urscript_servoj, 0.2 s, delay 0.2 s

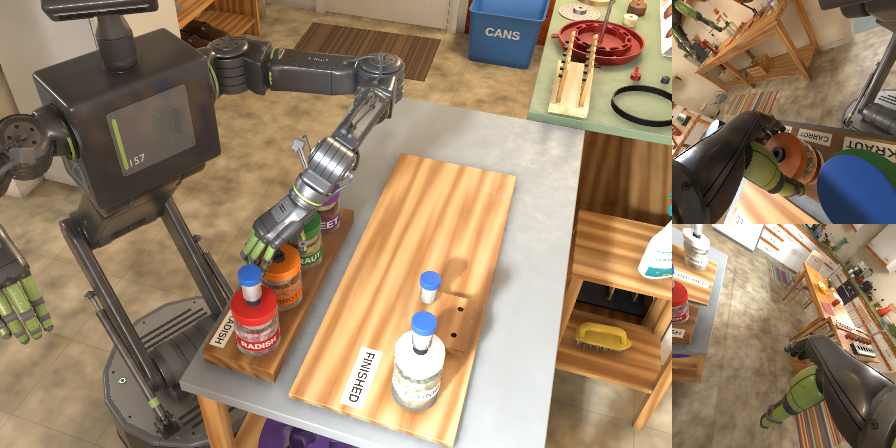R joints 52 83 -10 128 87 -98 39, 359 -352 280, 0 0 -100, 100 0 0, 96, tips 15 -12 123, 21 106 124, 4 106 125, -13 107 122, -28 104 102. L joints 91 40 -89 104 118 -64 -47, 399 56 133, 0 0 -100, 27 96 0, 86, tips 14 3 125, 21 -96 126, 4 -99 125, -12 -97 122, -27 -93 108. Torso joints 377. Base. Camera 1112 -414 991, -56 48 -68, 65 76 0
servoj([0.9011, 1.4423, -0.1817, 2.2283, 1.5190, -1.7065, 0.6822]) # right
rq_move(0) # right
set_thumb([0.015, -0.012, 0.123]) # right
set_index([0.021, 0.106, 0.124]) # right
set_middle([0.004, 0.106, 0.125]) # right
set_ring([-0.013, 0.107, 0.122]) # right
set_little([-0.028, 0.104, 0.102]) # right
servoj([1.5932, 0.7010, -1.5550, 1.8226, 2.0517, -1.1248, -0.8198]) # left
rq_move(28) # left
set_thumb([0.014, 0.003, 0.125]) # left
set_index([0.021, -0.096, 0.126]) # left
set_middle([0.004, -0.099, 0.125]) # left
set_ring([-0.012, -0.097, 0.122]) # left
set_little([-0.027, -0.093, 0.108]) # left
set_torso([0.377])
set_base([0.000, 0.000, 0.0000])

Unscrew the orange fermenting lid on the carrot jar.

servoj([1.5999, 0.7023, -1.5497, 1.8245, 2.0569, -1.1317, -0.8150]) # left
rq_move(27) # left
set_thumb([0.015, 0.004, 0.125]) # left
set_index([0.021, -0.097, 0.126]) # left
set_middle([0.004, -0.097, 0.125]) # left
set_ring([-0.012, -0.098, 0.122]) # left
set_little([-0.028, -0.097, 0.106]) # left
set_base([0.000, 0.000, -0.0002])
